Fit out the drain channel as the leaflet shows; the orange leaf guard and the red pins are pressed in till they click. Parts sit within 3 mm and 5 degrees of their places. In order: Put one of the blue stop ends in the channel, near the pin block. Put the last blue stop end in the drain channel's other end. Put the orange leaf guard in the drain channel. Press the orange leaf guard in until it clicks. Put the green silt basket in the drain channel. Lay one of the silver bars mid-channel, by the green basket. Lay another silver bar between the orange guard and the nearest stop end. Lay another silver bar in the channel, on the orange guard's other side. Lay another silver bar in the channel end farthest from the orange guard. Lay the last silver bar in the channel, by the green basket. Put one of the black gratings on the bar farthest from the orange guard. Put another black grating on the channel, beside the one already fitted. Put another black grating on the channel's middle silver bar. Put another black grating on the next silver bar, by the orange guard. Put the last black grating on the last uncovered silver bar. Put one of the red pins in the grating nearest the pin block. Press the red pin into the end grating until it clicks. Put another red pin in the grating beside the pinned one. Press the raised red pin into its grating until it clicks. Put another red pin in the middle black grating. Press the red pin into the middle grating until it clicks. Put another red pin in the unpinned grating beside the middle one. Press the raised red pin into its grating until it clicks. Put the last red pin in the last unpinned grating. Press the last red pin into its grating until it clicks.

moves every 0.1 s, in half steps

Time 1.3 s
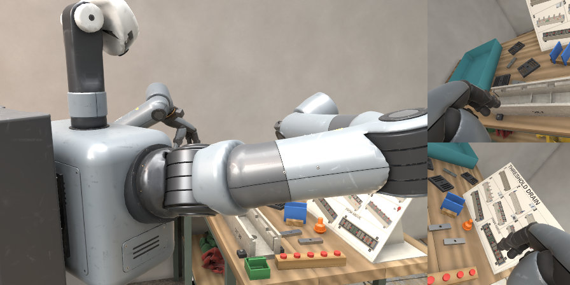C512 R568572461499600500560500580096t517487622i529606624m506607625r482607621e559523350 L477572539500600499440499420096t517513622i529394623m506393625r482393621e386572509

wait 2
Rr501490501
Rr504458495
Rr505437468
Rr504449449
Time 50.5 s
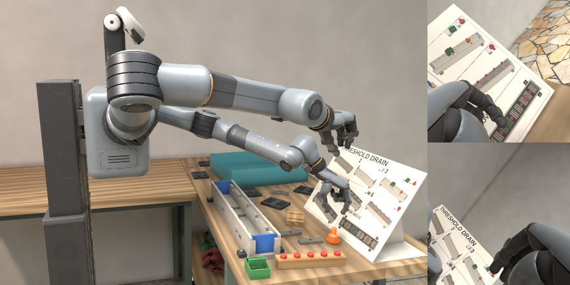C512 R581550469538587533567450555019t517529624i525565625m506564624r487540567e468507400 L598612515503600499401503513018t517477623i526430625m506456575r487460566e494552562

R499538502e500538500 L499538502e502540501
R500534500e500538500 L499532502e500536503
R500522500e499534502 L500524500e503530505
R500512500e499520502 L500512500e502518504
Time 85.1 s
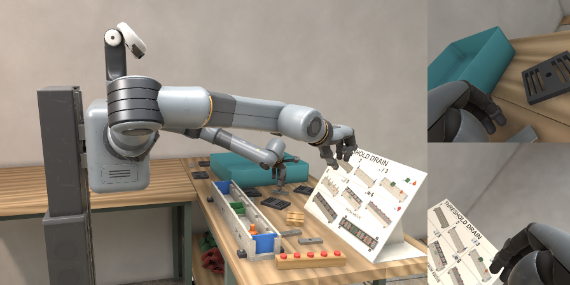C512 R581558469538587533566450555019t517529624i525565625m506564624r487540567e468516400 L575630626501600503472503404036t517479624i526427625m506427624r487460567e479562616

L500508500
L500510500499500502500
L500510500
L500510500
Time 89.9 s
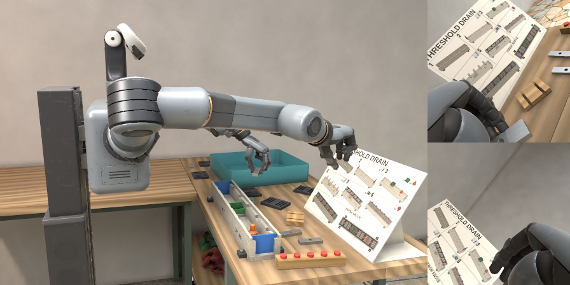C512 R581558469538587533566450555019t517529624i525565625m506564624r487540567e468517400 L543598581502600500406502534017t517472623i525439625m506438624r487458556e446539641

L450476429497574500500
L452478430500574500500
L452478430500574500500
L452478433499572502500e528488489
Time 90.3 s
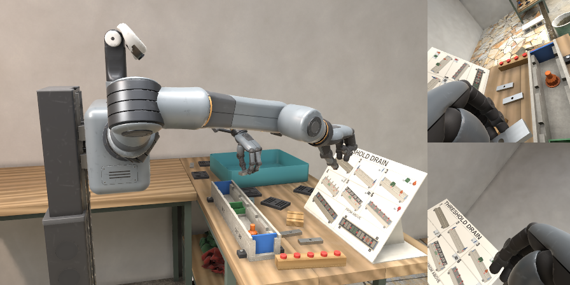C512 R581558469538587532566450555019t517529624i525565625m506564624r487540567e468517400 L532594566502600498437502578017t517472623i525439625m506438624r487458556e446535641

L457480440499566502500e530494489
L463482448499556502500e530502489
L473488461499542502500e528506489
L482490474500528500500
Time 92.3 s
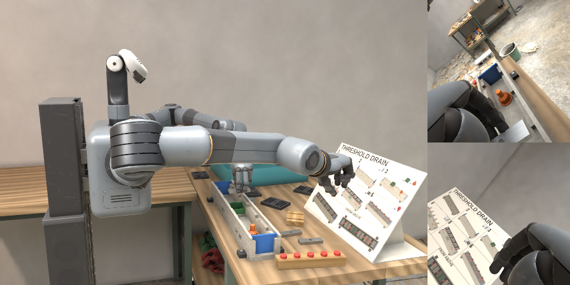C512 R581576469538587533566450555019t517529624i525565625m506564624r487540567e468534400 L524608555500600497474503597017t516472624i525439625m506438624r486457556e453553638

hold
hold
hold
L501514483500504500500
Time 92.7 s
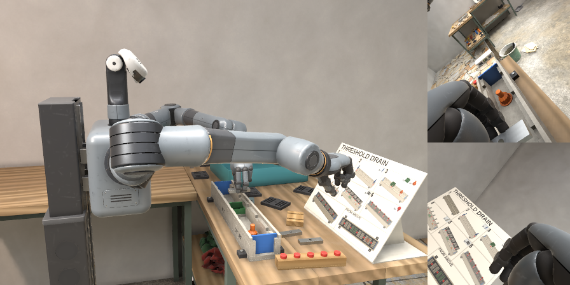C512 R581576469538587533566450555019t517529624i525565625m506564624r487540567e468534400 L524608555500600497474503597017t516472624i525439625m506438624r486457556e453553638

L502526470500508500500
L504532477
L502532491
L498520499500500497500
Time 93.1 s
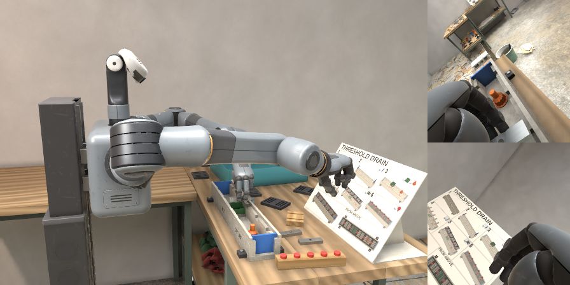C512 R581576469538587533567450555019t517529624i525565625m506564624r487540567e468534400 L525615551500600497478502597017t516472624i525439625m506438624r486457556e458556636

Lt503484496
L500500500
hold
hold
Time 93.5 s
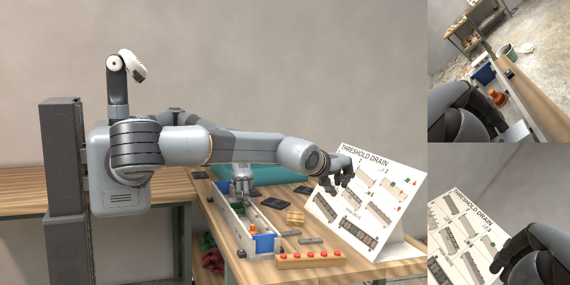C512 R581576469538587533566450555019t517529624i525565625m506564624r487540567e468534400 L525615551501600497478503597017t517472624i525439625m506438624r486457556e457557637

hold
L499502502500498503500
L500506500505494507500
L501510498508492506500
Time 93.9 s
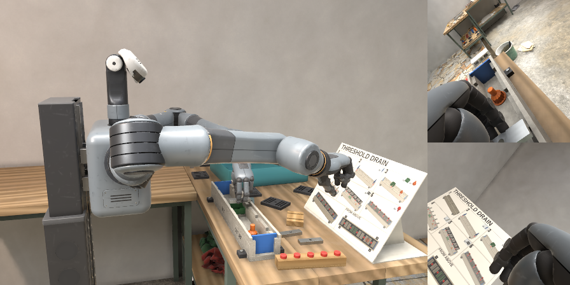C512 R581576469538587532566450555019t517529624i525565625m506564624r487540567e468534400 L525616551498600500475500597017t517472624i525439625m506438624r486457556e458557636

L500510500
L497510500
L499512502
L500512500
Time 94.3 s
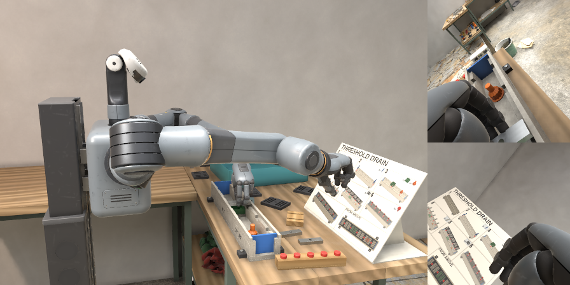C512 R581576469538587533566450555019t517529624i525565625m506564624r487540567e468534400 L525619551497600501474499596017t517472624i525439625m506438624r486457556e459557636

L500510500
L500510500
L500510500
L498510499
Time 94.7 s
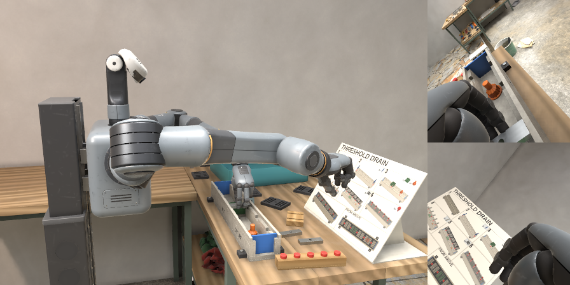C512 R581576469538587533566450555019t517529624i525565625m506564624r487540567e468534400 L525621551497600501474499596017t517472624i525439625m506438624r486457556e459559636

L498510499
L500510500
L500510500
L500510500
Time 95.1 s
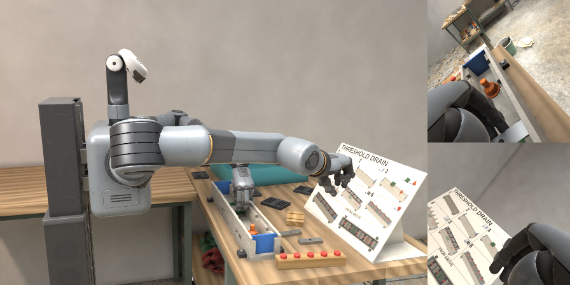C512 R581576469538587533566450555019t517529624i525565625m506564624r487540567e468534400 L525623551498600501474499596017t517472624i525439625m506439624r486457556e459560636

L500512500
L500498500
hold
hold
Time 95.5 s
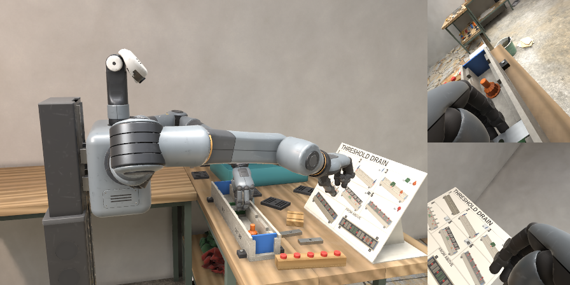C512 R581576469538587533566450555019t517529624i525565625m506564624r487540567e468534400 L525623551497600501474499596017t517473624i525440625m506439624r486457556e459560635

hold
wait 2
Lt501488497i499507498m500504499
Lt500496499i500502499m500501499
Lt500501500i500499500m500499500
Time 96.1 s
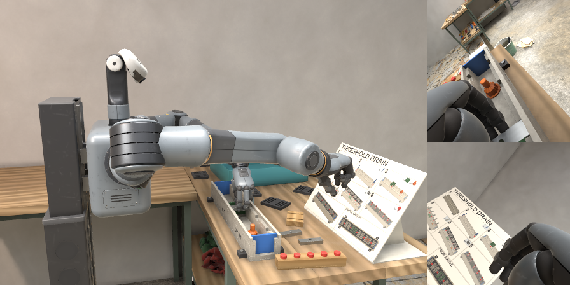C512 R581576469538587533566450555019t517529624i525565625m506564624r487540567e468534400 L525623551497600501474499596019t517473624i525439625m506438624r486457556e459560635

Lt500501500i500499500m500499500
Lt500502500i500498500m500498500
Lt500502500i500498500m500497500
Lt500506500i501492500m500493500r500501502
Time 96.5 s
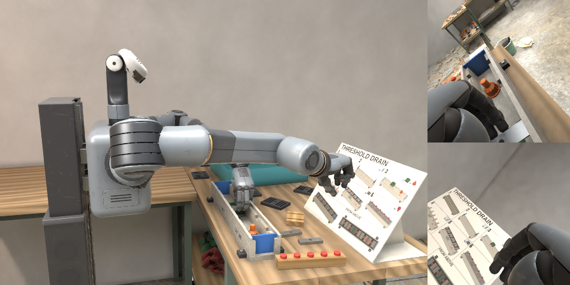C512 R581576469538587533566450555019t517529624i525565625m506564624r487540567e468534400 L525623551498600501474499596024t517476624i525436625m506435624r486457556e459560635

Lt500504500i501492500r500501505
Lt500501500r500501505
Lt500498500i500498500r500501505
R500504503499498502500t500497500i500503500m500504500 L499496502m500499500r500501505
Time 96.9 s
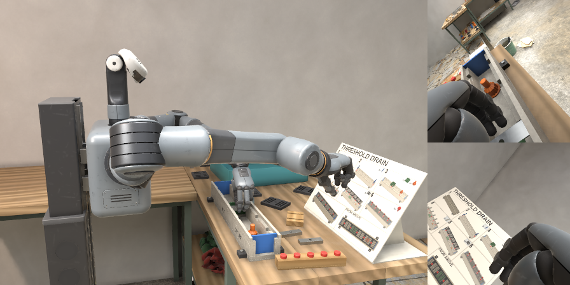C512 R581576469538587532566450556019t517529624i525565625m506564624r487540567e468534400 L525623551497600501474499596032t517478624i526429625m506430624r487459563e459560635

R500518518495488503500t500491500i501508500m500509500 L499476502r500501504
R500536537489476504500t500492500i501508500 L499452507498498499500r500501503
R500560555482464506500 L506436534487490494500
R502576572477454509500 L510432566475480489500r500500501
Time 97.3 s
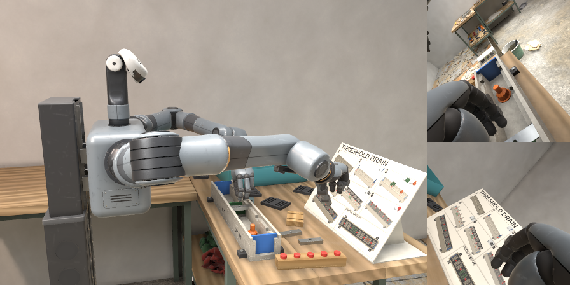C512 R581586478528591530554459573035t517521624i526573625m506572624r487540567e477539401 L526612555501600494469506595031t517477624i526429625m506429624r487460566e455556638

R500584584474448509500 L509442594467470483500
R497584587474446509500 L512454610464464480500e379468528
R498584585474448509500 L512456613467462483500
R500586584474448509500 L513448611473460485500
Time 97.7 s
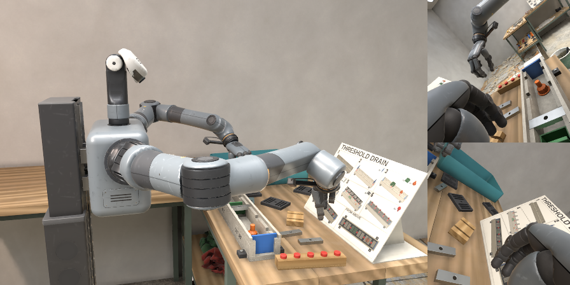C512 R580605497511598519521479595036t517521624i526573625m506573624r487540567e498554410 L528600578520594473447533578031t517477624i526429625m506429624r487460567e430550644

R501588582474448509500e591554588 L514444604479460487500
R499584578477450509500e579544596 L514440601483460489500
R497574566481460507500 L514436598489462491500
R497568547485472505500 L512430597491462492500
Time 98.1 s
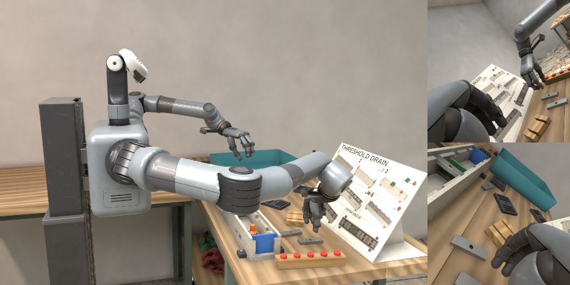C512 R579623512500600505488495599036t517521624i526573625m506573624r487540567e515564430 L532586601536589472431546555031t517477624i526429625m506429624r487460567e414541641

R498552524493484502500 L512428591494460495500
R498536509497494500500 L513424590495460496500
R500518500 L512424584497462497500
L512424581501464498500
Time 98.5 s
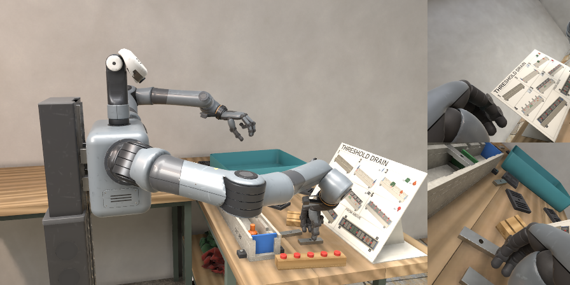C512 R579630514499600502484498599036t517521624i526573625m506573624r487540567e518569436 L535569621546587481419550531031t517477624i526429625m506429624r487460567e406534637

L510436572501468498500
L509446560500472500500
L506460542500480500500
L504474527500488500500
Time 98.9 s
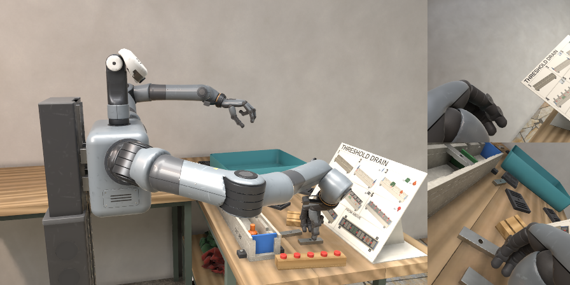C512 R579630514499600502484498599036t517521624i526573625m506573624r487540567e518569436 L536559633549587490415550516031t517477624i526429625m506429624r487460567e404532636

L502488513500494500500
hold
hold
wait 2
R500504500
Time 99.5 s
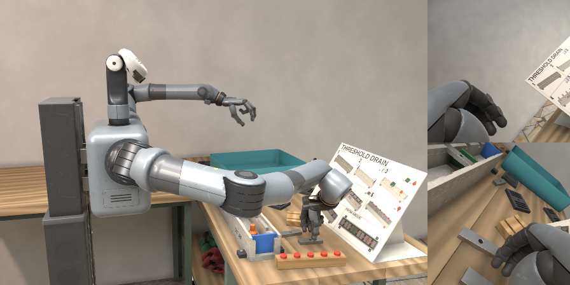C512 R579630514499600502484498599036t517521624i526573625m506573624r487540567e518569436 L537558634549587491414550515031t517477624i526429625m506429624r487460567e404532636

R500508500
R500510500
R501510498
R500510500
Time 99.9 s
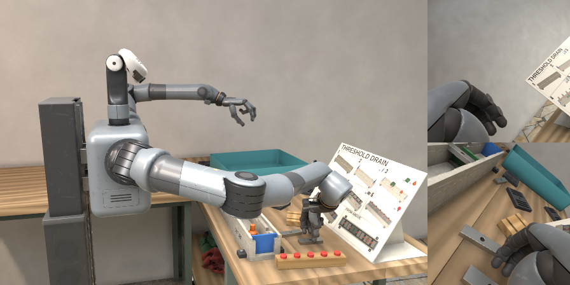C512 R579632514499600502484498599036t517521624i526573625m506573624r487540567e518570436 L537558634549587491414550515031t517477624i526429625m506429624r487460567e404531636

R500510500
R500510500501500498500
R500510500
R500508500
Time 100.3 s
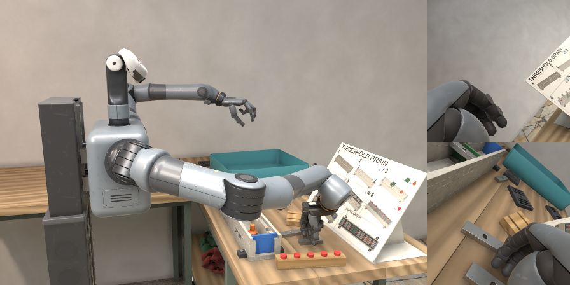C512 R579634514500600503484497599036t517521624i526573625m506573624r487540567e518571436 L537558634549587491414550515031t517477624i526429625m506429624r487460567e404531636

R500508500
R500510500
R498510499
R500500500
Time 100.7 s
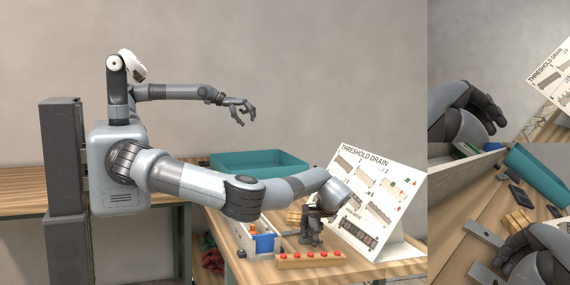C512 R579636514500600503484497599036t517521624i526573625m506573624r487540567e518572437 L537558634549587491415550515031t517477624i526429625m506429624r487460567e404531636

hold
R500500500
hold
hold
hold
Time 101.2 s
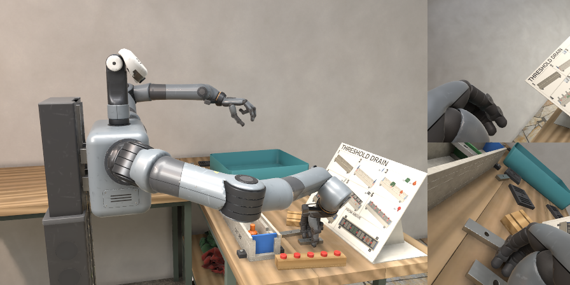C512 R579636514500600503484497599036t517521624i526573625m506573624r487540567e518572437 L537558634549587491414550515031t517477624i526429625m506429624r487460567e404532636

hold
R500502497
Rt500504500i500498500m500498500
R500504497t500506500i500495500m500495500
hold
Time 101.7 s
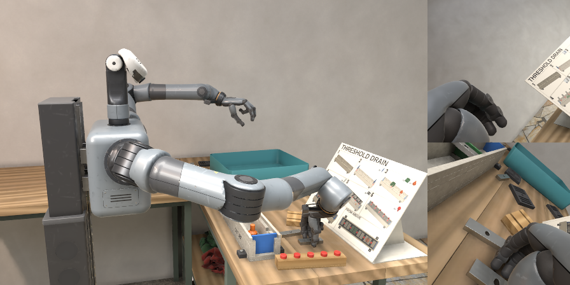C512 R579636513500600502484498599030t516523624i526570625m506570624r487540567e518572436 L537558634549587491415550515031t517477624i526429625m506429624r487460567e404531636

Rt500506500i500495500m500495500
R499504502t500506500i500495500m500495500
Rt500506499i500495500m500495500
Rt501507499i500495500m500495500
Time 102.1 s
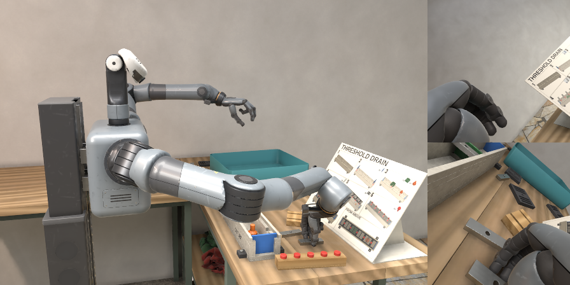C512 R579636513500600502484498599021t516527624i525564625m506564625r487540567e518571436 L537558634549587491415550515031t517477624i526429625m506429624r487460567e404531636

Rt501507499i500495500m500495500
Rt501504499i500499499m500499499
Rt501510497i500497498m500497498r500500498
Rt502516495i500494498m500495497r500500497
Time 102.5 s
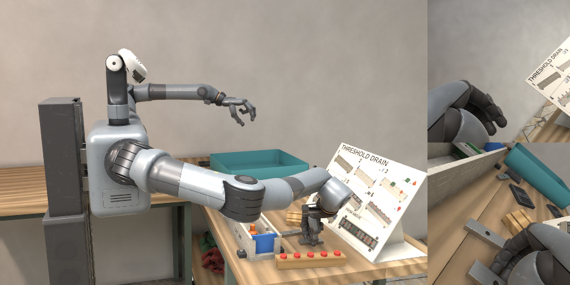C512 R579636513500600502484498599018t516528623i525563624m506563624r487540565e518572436 L537558634549587491414550515031t517477624i526429625m506429624r487460567e404532636

Rt502517495m500494497
R499500502i499493498r500500497
R499484502m500493498r500500497
R500462500t502515496
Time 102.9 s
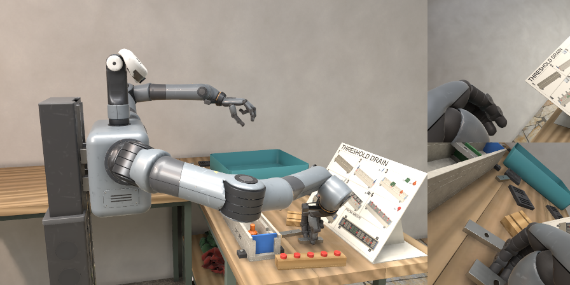C512 R579634514500600502484498599017t516529623i525563624m506563624r487540562e518571436 L537558634549587491414550515031t517477624i526429625m506429624r487460567e404532636

R493430499r500500497
R481408497
R454408490500498500500e481454458
R425422483500496500500m500493497r500501498e467452440
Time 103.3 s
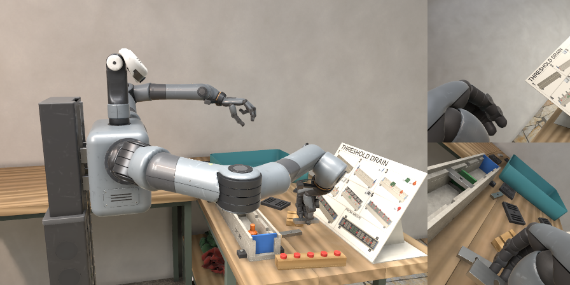C512 R572615512500600502483498598017t516529623i525563624m506563625r487541559e515563430 L537558634549587491414550515031t517477624i526429625m506429624r487460567e404531636

R403450478502496501500e458460432
R390474478500494503500e445466432
R389486476500494503500r500501499
R390492478500494503500
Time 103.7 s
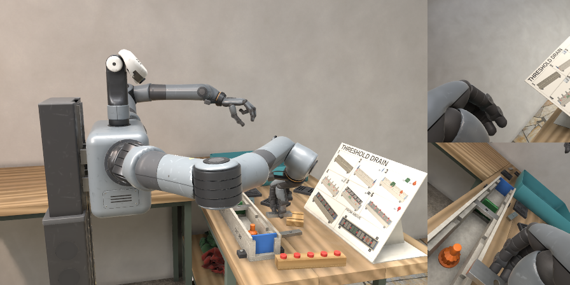C512 R549609507500600503479497598017t516529623i525563624m506563624r487542557e504555415 L537558634549587491414550515031t517477624i526429625m506429624r487460567e404532636

R406502481
R426514485502496501500
R457524492
R481528497
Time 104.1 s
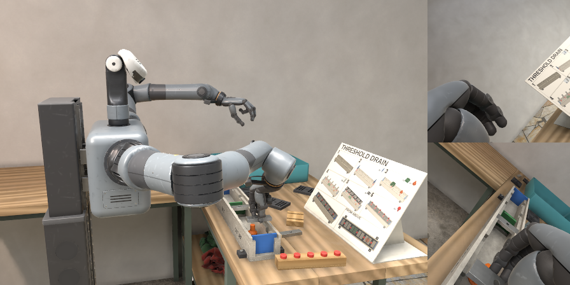C512 R535613504500600503477497597017t516529623i525563624m506563624r487542557e494551408 L537558634549587491415550515031t517477624i526429625m506429624r487460567e404532636

R496520499
hold
hold
hold
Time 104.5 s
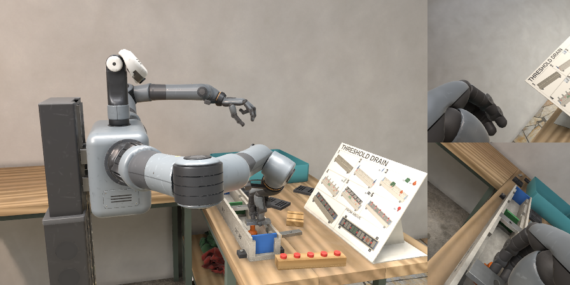C512 R535614504499600503477497597017t516529623i525563624m506563624r487542557e494552407 L537558634549587491414550515031t517477624i526429625m506429624r487460567e404532636

R500502500496498499500
R500506500493494496500
R500510500493494496500
R500510500
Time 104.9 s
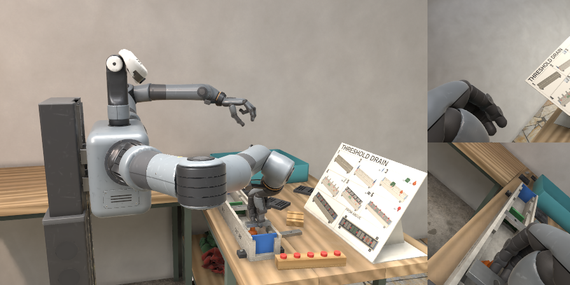C512 R535616504501600499474501596017t516529623i525563624m506563624r487542557e496553408 L537558634549587491414550515031t517477624i526429625m506429624r487460567e404532636

R500510500
R498510499498500499500
R498512499t501514496r500501499
R500512500
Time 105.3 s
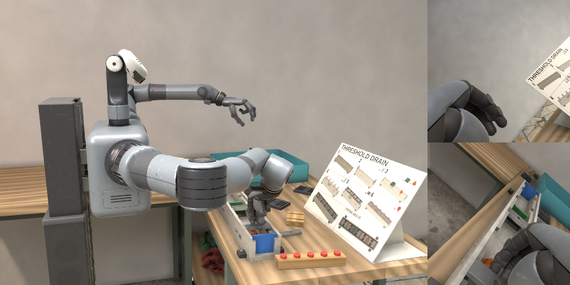C512 R535619504502600498473502596017t516529623i525563624m506563624r486543557e496554409 L537558634549587491414550515031t517477624i526429625m506429624r487460567e404532636

R501510498
R500510500
R500512500
R500510500
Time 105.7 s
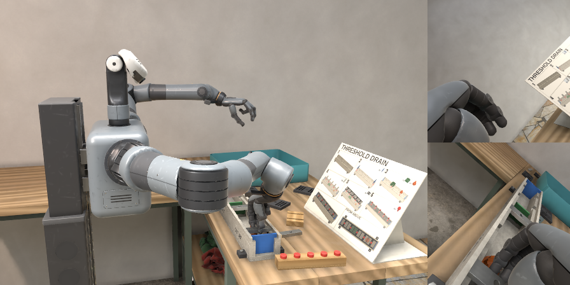C512 R535621504501600498474502596017t516529623i525563624m506563624r486543556e497555409 L537558634549587491414550515031t517477624i526429625m506429624r487460567e404532636

R500510500
R500510500
R500510500
R500512500
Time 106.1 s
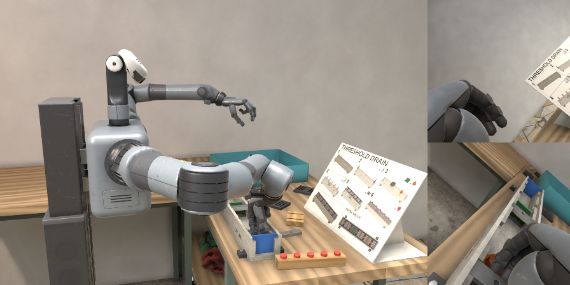C512 R535623504502600498474502596017t516529623i525563624m506562624r486543556e497556409 L537558634549587491415550515031t517477624i526429625m506429624r487460567e404532636

R500500500
hold
R500500500
hold
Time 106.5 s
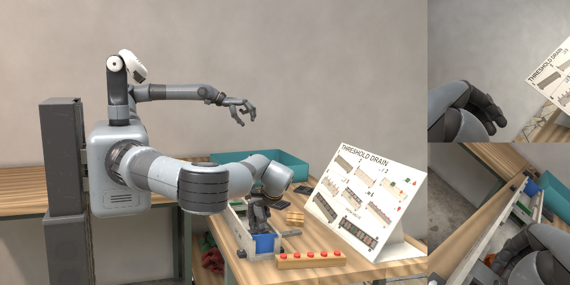C512 R535623504502600498474502596017t516529623i525563624m506562624r486543556e497556409 L537558634549587491414550515031t517477624i526429625m506429624r487460567e404532636

hold
hold
Rt501513496
Rt500506499i500497499m500497499
Rt500499500i500501500m500501500
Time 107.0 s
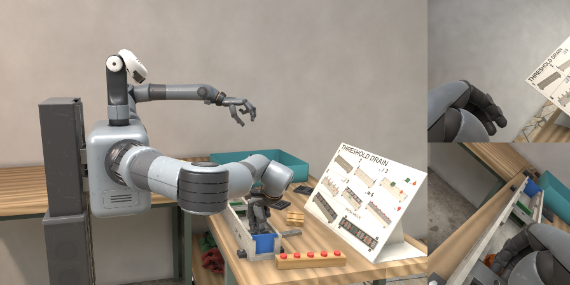C512 R535623504502600498474502596018t516528623i525563624m506562624r486543556e497556409 L537558634549587491414550515031t517477624i526429625m506429624r487460567e404532636

hold
Rt500499500i500502500m500502500
Rt500498500i500502500m500502500
Rt500496500i500504500m500504500
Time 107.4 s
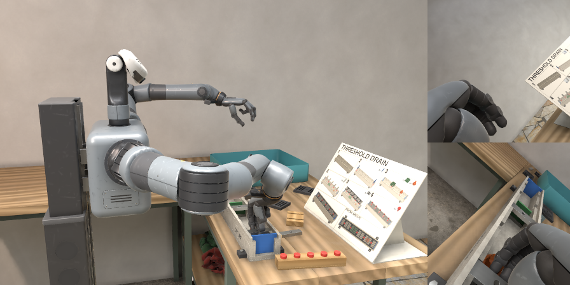C512 R535623504502600498474502596022t516527623i525565624m506565624r486543556e497556409 L537558634549587491414550515031t517477624i526429625m506429624r487460567e404532636

Ri500504500m500505500r500498504
Rt501498500i500504500m500505500r500497506
Rr500498507
Rr500499506
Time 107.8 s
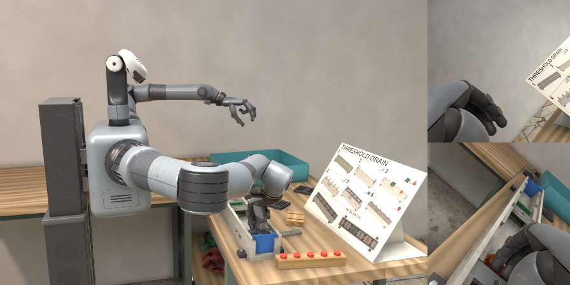C512 R535623504502600498474502596030t517523623i526570624m506570624r487540563e497556409 L537558634549587491414550515031t517477624i526429625m506429624r487460567e404532636

R500482500r500500504
R500456500r500500503
R515432513502500501500
R538416530502498501500t500498500i500502500m500501500
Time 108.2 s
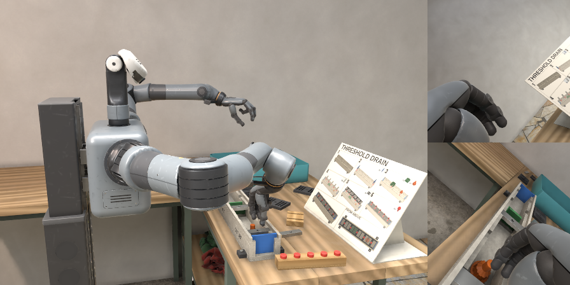C512 R537612506501600499473501596031t517523623i526570624m506571624r487540567e497554409 L536558634549587491415550515031t517477624i526429625m506429624r487460567e404532636

R566434549502496501500t500497500i500503500m500502500
R590470566503496503500e577524576
R597504572505496504500
R591522569504496501500m500501500
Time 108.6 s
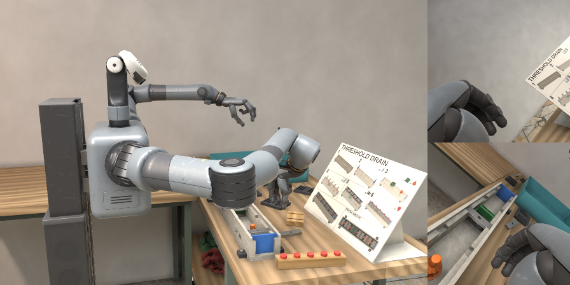C512 R556607520499600501470498595036t517521623i526573624m506572624r487540567e512558424 L537558634549587491414550515031t517477624i526429625m506429624r487460567e404533636

R570544554503498500500
R548564536503498500500
R527578518
R513584506e504532517
